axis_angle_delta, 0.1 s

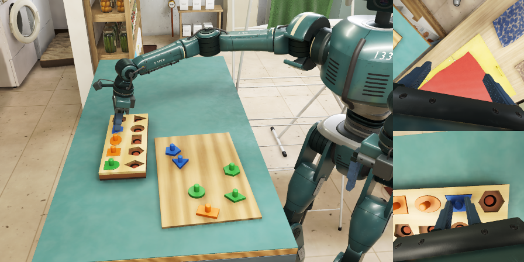R 540 -614 53, 22 -13 -97, -48 -88 1, 26. L 480 254 240, 0 0 -100, 0 100 0, 110. Base. Camera 1133 421 755, -58 -62 -53, -73 69 0

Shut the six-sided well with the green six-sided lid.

right position: -0.1 0.5 1.8; rotation: 0.87 -0.48 -0.11 0.1; gripper: 3.0
base: 0.0 0.0 0.0
